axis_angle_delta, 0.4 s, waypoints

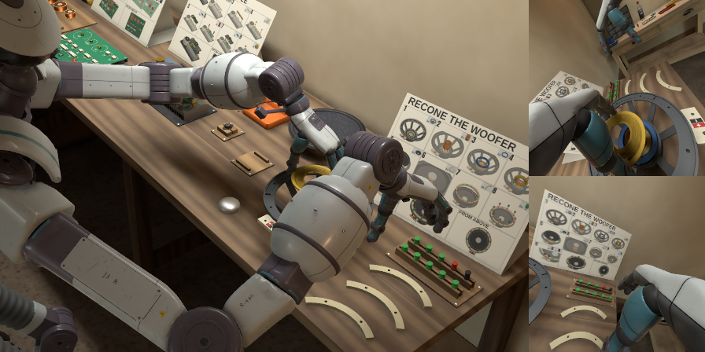R 847 -351 228, 0 0 -100, 100 4 0, 119, tips 21 -14 152, 30 130 154, 6 130 155. L 773 -48 157, 1 1 -100, -68 73 0, 110, tips 22 6 154, 30 -124 155, 6 -124 155. Base. Camera 215 -1285 1172, 26 75 -60, 95 -30 3

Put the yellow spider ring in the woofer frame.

right position: 0.0 0.1 0.1; rotation: 0.46 -0.85 0.25 0.1; thumb: 0.0 0.0 0.0; index: 0.0 0.0 0.0
left position: 0.5 -2.2 -5.2; rotation: -0.16 -0.07 -0.98 4.1; gripper: 9.4; thumb: 0.1 -1.0 0.2; index: 0.0 0.9 0.2; middle: 0.0 0.0 0.0
base: 0.0 0.0 0.0
